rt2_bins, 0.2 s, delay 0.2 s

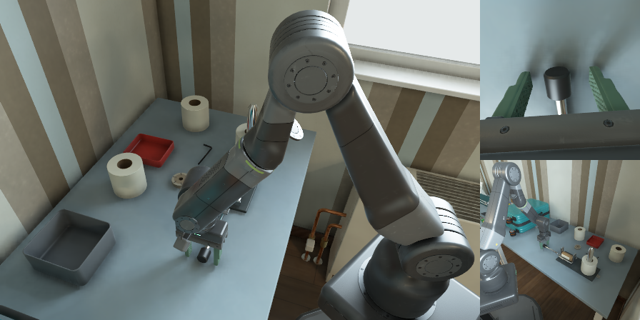R 419 266 777, -3 5 -100, 86 51 0, 64. Camera 15 536 1530, 54 -51 -67, -66 -75 4

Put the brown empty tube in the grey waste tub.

0 134 117 148 128 128 128 107
